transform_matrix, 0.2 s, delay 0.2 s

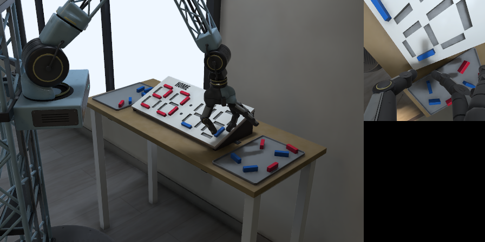R 662 48 94, 11 5 -99, 99 5 11, 34, tips 0 -30 176, 30 125 157, 0 27 179, -30 124 157. Base. Camera 331 -1405 822, 11 90 -43, 99 -12 1
matrix: -0.053 0.993 0.106 0.662 0.998 0.049 0.046 0.048 0.041 0.108 -0.993 0.094; gripper: 0.034; thumb: 0.000 -0.030 0.176; index: 0.030 0.125 0.157; middle: 0.000 0.027 0.179; ring: -0.030 0.124 0.157
base: 0.000 0.000 0.000

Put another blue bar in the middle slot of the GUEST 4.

matrix: -0.293 0.955 0.041 0.692 0.956 0.292 0.019 -0.023 0.006 0.045 -0.999 0.071; index: 0.030 0.124 0.157; middle: 0.000 0.028 0.179
